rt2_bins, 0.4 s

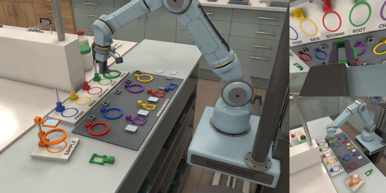R 625 56 1021, 17 1 -98, 0 -100 -1, 16. Camera 20 972 1529, 34 -79 -51, -92 -39 -2

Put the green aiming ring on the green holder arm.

0 179 85 154 129 127 126 255
